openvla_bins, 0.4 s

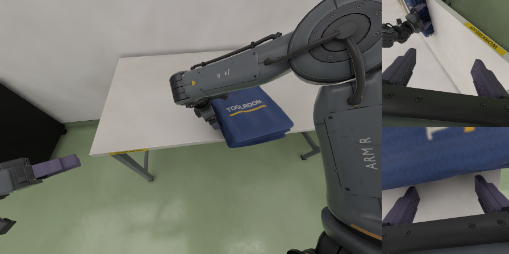R 103 -41 602, 44 38 82, 28 80 -52, 94. L -337 101 365, 72 -24 65, -59 28 76, 94. Base. Head -23 57. Camera 1317, 0 -54 -84

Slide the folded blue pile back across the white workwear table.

154 120 133 130 131 126 255 128 128 128 128 128 128 254 128 128 128 128 128
